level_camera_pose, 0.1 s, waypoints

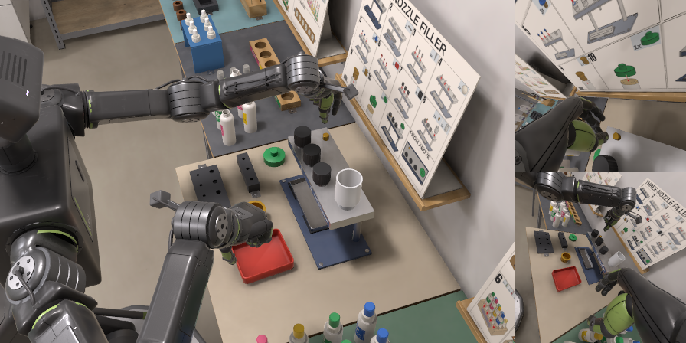R -71 834 576, -1 100 0, 56 1 83, 45, tips 15 17 124, 24 77 125, 7 77 125, -10 40 65, -21 39 59. L 121 904 996, 0 100 -1, -49 -1 -87, 8, tips 15 -39 125, 23 -75 125, 6 -50 125, -10 -40 66, -21 -39 60. Base. Camera 1151, -4 74 67, 100 5 0
R482709394499600500556501583045t500500500i500500500m500500500r500500500l500500500 L530726499500600499451499413008t500500500i500500500m500500500r500500500l500500500 B500500500

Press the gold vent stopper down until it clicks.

R482709394499600499556501583045m500501500 L530728498500600499451499413002t500496500i500506500r500500501l500500501 B501500500
